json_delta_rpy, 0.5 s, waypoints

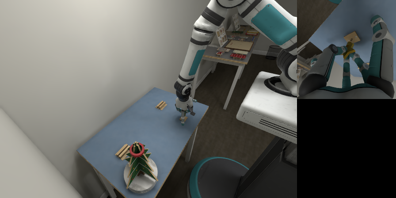R 443 59 75, 4 -34 -94, 99 10 0, 3, tips 0 -10 146, 89 -29 145, 6 7 147, -5 7 148, -98 -32 142. Camera 150 705 702, 55 -58 -61, -75 -66 -5

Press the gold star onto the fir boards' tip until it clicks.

{"arm": {"position": {"x": -1.4, "y": 51.9, "z": 38.5}, "rotation": {"roll": -0.1, "pitch": 0.1, "yaw": 10.8}, "grip": 0.18, "thumb": {"thumb_x": 0.0, "thumb_y": 31.4, "thumb_z": -25.8}, "index": {"index_x": 0.1, "index_y": -0.1, "index_z": 0.1}, "middle": {"middle_x": -18.4, "middle_y": -23.8, "middle_z": -23.2}, "ring": {"ring_x": 19.9, "ring_y": -28.0, "ring_z": -27.9}, "little": {"little_x": -2.1, "little_y": -0.6, "little_z": -1.4}}}
